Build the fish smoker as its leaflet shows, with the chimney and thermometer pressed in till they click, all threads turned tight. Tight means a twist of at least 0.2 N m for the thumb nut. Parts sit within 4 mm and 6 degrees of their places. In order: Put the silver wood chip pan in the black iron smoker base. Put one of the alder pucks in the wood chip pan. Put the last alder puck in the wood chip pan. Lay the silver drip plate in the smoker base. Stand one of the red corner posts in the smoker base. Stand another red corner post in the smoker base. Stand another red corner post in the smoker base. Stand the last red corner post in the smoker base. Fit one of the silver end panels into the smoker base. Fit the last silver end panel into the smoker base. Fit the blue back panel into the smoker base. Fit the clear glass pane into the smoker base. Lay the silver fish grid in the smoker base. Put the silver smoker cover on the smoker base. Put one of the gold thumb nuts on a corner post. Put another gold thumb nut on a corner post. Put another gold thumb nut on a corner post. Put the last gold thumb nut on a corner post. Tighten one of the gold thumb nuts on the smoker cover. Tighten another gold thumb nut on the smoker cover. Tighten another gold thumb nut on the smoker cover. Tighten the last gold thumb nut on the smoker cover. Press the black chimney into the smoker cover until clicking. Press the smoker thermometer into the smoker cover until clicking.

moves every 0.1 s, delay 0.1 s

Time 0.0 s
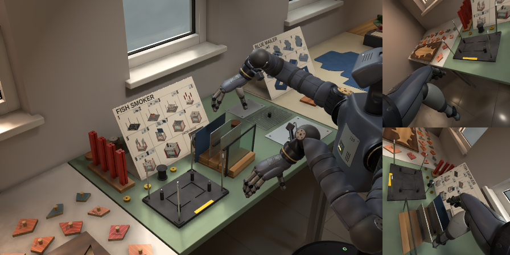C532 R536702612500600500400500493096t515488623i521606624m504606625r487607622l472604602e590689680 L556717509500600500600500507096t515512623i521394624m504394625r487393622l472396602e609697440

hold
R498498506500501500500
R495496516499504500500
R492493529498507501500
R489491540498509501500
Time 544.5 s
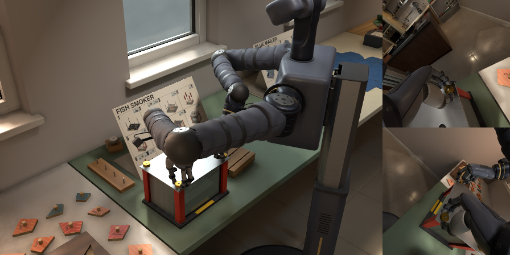C532 R527719559500600499431500428017t513532624i524563625m506564625r490542556l478541551e531673659 L488719520500600501428499569017t519469624i524436625m506439625r490458556l478458551e494649468

R498500499500540500500 L499500500499540500500t494488497i499509498
R498500500501531500500 L499500500500530500500e497494507
R498500500501522500500t507512497i498495498r500501500 L498500500500521500500t492488496m501502499e498487506
R499500499501512500500 L498500500500512500500
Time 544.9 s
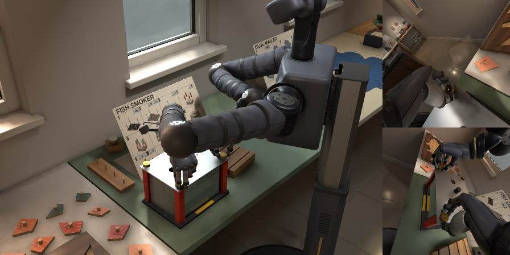C532 R527719559500600499403500474017t511531624i524563625m506563625r490542556l478541551e527682644 L488719520500600500473500596017t520470624i524436626m506439625r490457556l478458551e491647472

hold
R500500499 Lt492488496m500506498
Rt509513496
R500500499500499500500t507510498i499496499m500497499 L501500500500499500500t493491497i499506498m500504498
R500500499500493500500t502503500i500499500m500499500 L501500500500494500500t498497499i500502499m500501499
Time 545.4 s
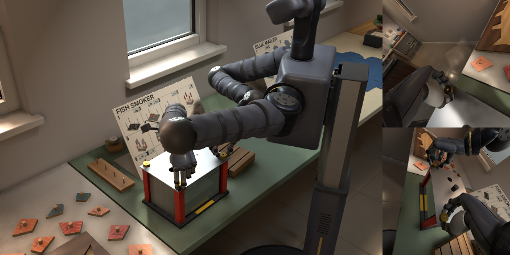C532 R526719559500600500402500481017t511531624i523563625m506562625r490543556l478541551e527684640 L488719520500600500480500598017t518469624i524437626m506437626r490457556l478458551e491644473

R500500499500486500500t500499500i500501500m500501500 L501500500500486500500t500501500i500499500m500499500
R500500499500476500500t500498500i500502500m500502500 L500500500500477500500t500502500i500498500m500498500
R500500500500467500500t500497500i500503500m500504500 L500500500500469500500t500503500i500496500m500497500e503501494
R500500501500459499500t500497500i500504500m500505500 L500500500500459500500t500504500i500495500m500496500
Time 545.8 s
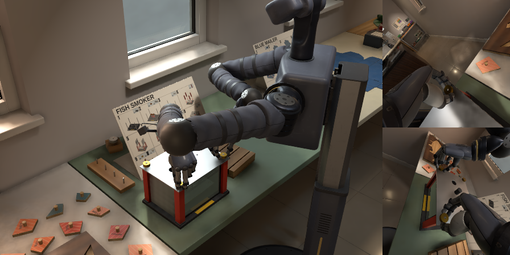C532 R526719559499600500408499462020t511528624i524564625m506563625r490543556l478541551e528681646 L488719520500600500460500592021t519471624i524436625m506435626r490457556l478458551e491645472

R500500501500452499500t502495500i500505500m500506500r500499502l500500503e511474538 L500499500500452500500t498506500i500494500m500494500r500502503l500501504
R500500500500452500500t503496500r500498506l500499503e506464529 L500500500500453500500t497504500i499497500m500496500r500501503l500501503
R500500500499455500500r500499504l501498506 L500500499500457500500r500502506l501502506
R500500500499458499500l500499503 L500500499501459501500r500501503l500500503e516502479
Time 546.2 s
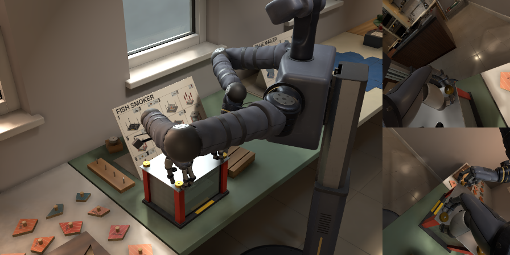C532 R526719559500600501451501413031t513524624i523569625m506569625r490542559l478541553e531669660 L488719520500600499412500547032t517476624i524430625m506430625r490458558l478459553e494647467

R500500501499461499500t501500500i500501501r500500502l500500503 L500500499501461501500l500500503
R499500501499462499500t501500500l500500502 L500500500500463500500t499500500r500500502l500500502
R499500500500461500500r500500502e494509487 L500500500500462500500
R499499499500459500500r500500502e494531480 L500500499500459500500r500500502
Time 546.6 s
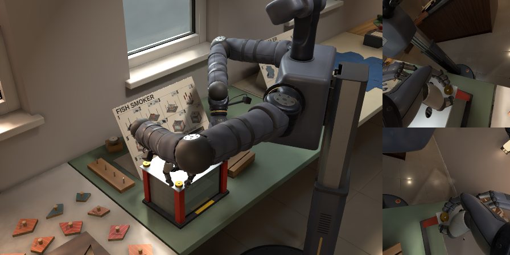C532 R526719559500600500509500400032t514523624i523571626m506570625r490541562l478540557e530660661 L488719520500600499401500489032t516477624i523430625m506429625r490459562l478460557e502649458

R500500499499456499500r500500502l500500501 L501500499501457500500r500500502l500500501
R500500499500451499500r500500502 L501500499501452500500r500500502
R500500499500447500500 L501500499500448500500r500500502
R500500499500445500500r500499501l501499501 L501500499500446501500
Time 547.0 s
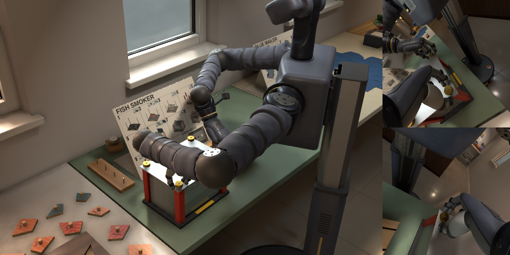C532 R526719559501600500569500427032t515523624i523571626m506570625r490541565l478540559e526670650 L488719520500600500429500430032t515477624i523430625m506430625r490459565l478460559e515652446

R500500499501446501500r500499501 L501500499500446501500r500501501l501501501
R500500500501449501500e489489453 L501500500500449500500
R500500501501451501500 L501500501500452500500e539511488
R499500501501455501500 L501500501500456501500
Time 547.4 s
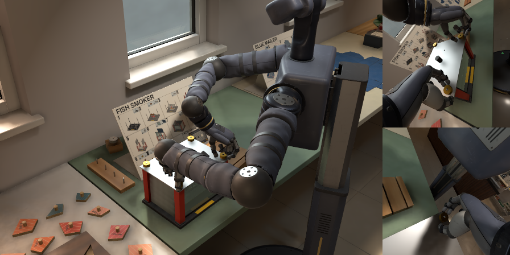C532 R526719558501600500600499498032t515523624i523571626m506570625r490540566l479539560e521669630 L488719519501600499500499400032t515477624i523430625m506430625r490460566l479461560e535656436

R499501500501460500500 L500500501500460501500
R500501500501467500500 L501500501500468500500
R500500500501475501500 L500499501500476500500
R500500500500486501500 L500499501500485500500
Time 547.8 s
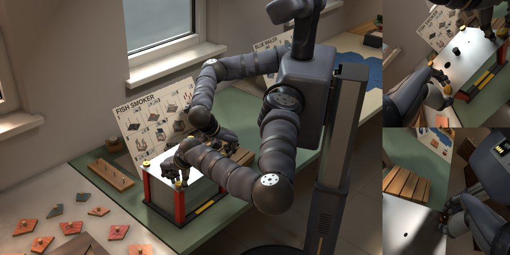C532 R526719558501600500583499555032t515523624i523571626m506570625r490540566l479539560e520666617 L488719519500600500556500417032t515477624i523430625m506429625r490460566l479461560e545659434

hold
R500500501500499500500 L500501500500499500500
hold
Rt500501500i500497499 L500500500t500499500i500502500m500502500
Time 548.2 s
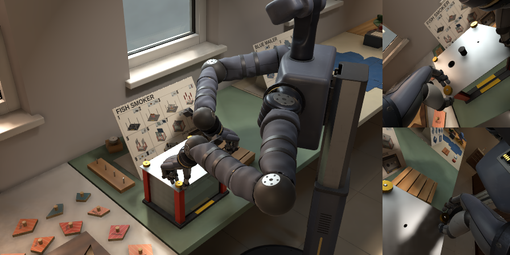C532 R526719558500600500575500566032t515523624i523571626m506570625r490540566l479539560e520666615 L488719519500600500566500425032t515477624i523430625m506429625r490460566l479461560e545659434

Rt500505500i500494499m501496500 Lt500496500i500505500m500505500
R501500500500501500500i500494500 L500500500500501500500t500496500m500505500
R501499501500502500500t500504500 L500500500500502500500t500496500i500505500m500505500
R500499501500502500500t500504500i500496500m500496500 L500500500500502500500t500496500i500505500m500505500
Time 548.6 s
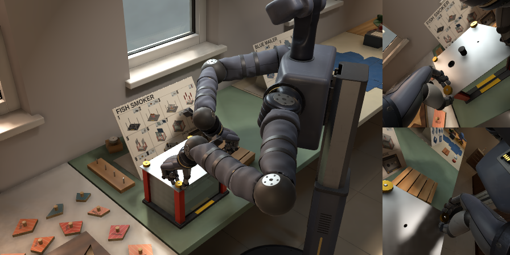C532 R526719558500600500576500565025t515527624i523566625m507567625r490540566l479539560e520666615 L488719519500600500566500425025t515474624i523434625m506434625r490460566l479461560e546659434

R500500500500506500500t500504500i500495500m500496501e500498504 L500500500500506500500i500505500m500503500
R500500500500512500500t500504500i500495500m500496500 L500500499500512500500t500496500i500501500m500500499e499502501
R500500500500521500500t500503499i500499499m500499499 L500500499500520500500t500497499i500502499m500503499
R500500500500529500500t501508498i499497499m499497498r500500498l500501498 L500500499500528500500t500492498i499505498m500506498r500500497l500500498
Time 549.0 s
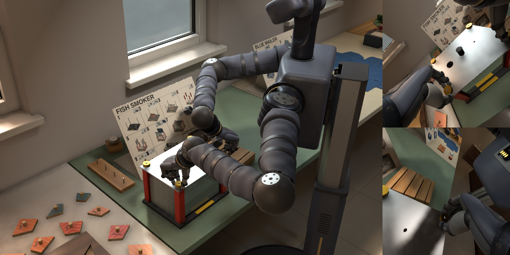C532 R526719559500600500582499557020t515529625i524562626m507565626r490540566l479539560e519666617 L488719519500600500558500419020t515471624i524437626m506436626r490460566l479461560e545659434

R500500500500536500500t503514496i499495498m499494497r500500497l501500497e502507526 L500500500500536500500i499506498m500507498l501500497
R500500500500541500500i498493498l501500497 L500500500500542500500t499491497i499506498r500500497
R500500501500546500500t505514496i498491497m500494498r500500497l501500497e506507540 L500500500500547500500t497490497i499507498m500506498r500500497l501499497
R500500501499551500500t507514496r500500497 L500500500500551500500t495488497i499508498r500500497
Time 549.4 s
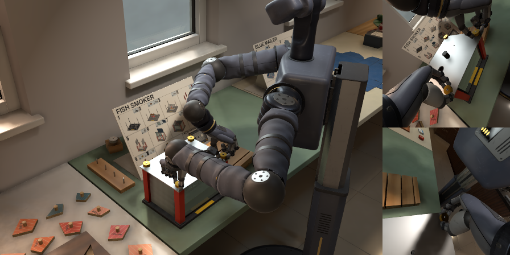C532 R526719559500600501600500509018t511531624i524563626m506564625r490540563l479539557e520669627 L488719519500600500511500401018t519470624i524436625m506437625r490460563l479461557e538657435

R500500501499553500500t509514496l500500498e512504549 L501500500500554499500t496489497r500500497l500500498
R500500500499554501500m500492498r500500497l500500498 L502500500500555499500i499509497r500500497l500500498
R500500499500554501500 L503500500500554500500t494489496m501502499l500500498e454488530
R499500498499553500500m499491497r500501497l500501498 L500500500500552500500
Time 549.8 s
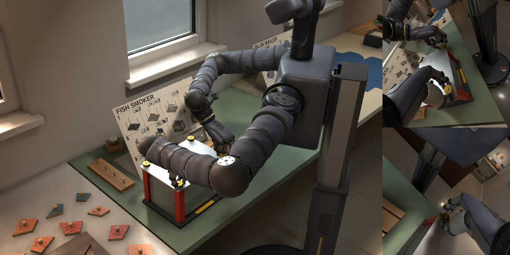C532 R526719559500600501578500437017t512532624i524561625m506565625r490540560l479539554e525671647 L488719519500600500438500422017t520470624i524437625m506439625r490460560l479461554e519653444

R498500498499550501500t510513496i498494498l500501498 L498500500499550500500t491488496i499504499m500504498r500499498l500499498
R500500500499545500500 L499501501499546500500e470492528
R501499501499542500500t511514497i498492498m500495498r499501499l500501499e509498517 L499500502500543501500
R501499501500541501500 L499500502500542501500t491489497i499505499m500505498r499499499l500499499
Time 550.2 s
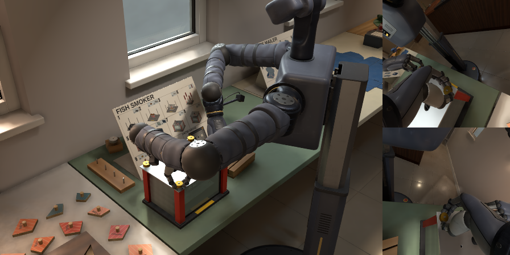C532 R526719559501600500515500401017t513531624i524562625m506562624r491541557l479540552e530667661 L488719519500600500401501484016t520469624i524438625m506438625r491460558l479460552e503649456

R500500501500542500500 L500500502499542500500
R501500500500543500500t508514496i498490497r500501499l500501499 L500500502499543500500e483493523
R501500500500547500500e496528480 L500500503500547501500m501507498r500498499
R502500500500551501500t511515496r500501499 L502499504500551501500
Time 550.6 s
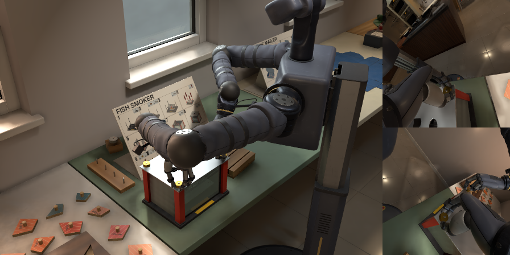C532 R526719559501600500455501411017t511530624i524563626m506562625r490542557l478541551e532671662 L487719518501600500410501544013t523466623i523440625m506437625r490459557l478459551e495647466

R500500501500548501500 L503500504500548501500
R499500501500542501500 L502500503500541501500
R498500503501533500500t500512496m500492497r500501500 L501500503500532500500
R499500503501524500500 L503500503500524500500
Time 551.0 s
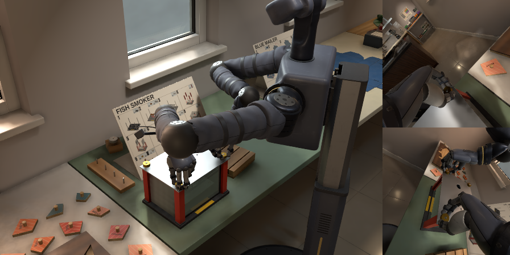C532 R527719558500600499409499459016t520531624i524560625m506564625r490542556l478542551e529683647 L487719519500600500458500591013t523467624i523440625m507438626r490457556l478459551e491645472

R500500503501513501500i499495498m500493497 L504500503500514501500t493492497
R500500503502505501500
Re498497497
hold
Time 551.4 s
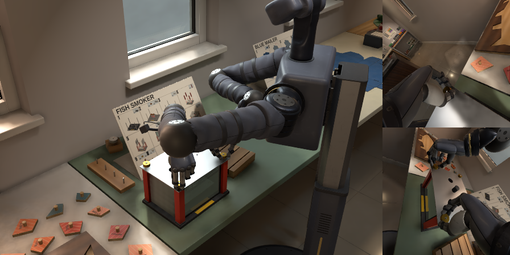C532 R527719558499600499402499480017t516530624i524559625m507564625r490543556l478542551e528686640 L487719519500600500479500598011t526465623i523440625m507438625r490457556l478459551e491645472

R501500502500500500500 L501499502500500500500
hold
hold
hold
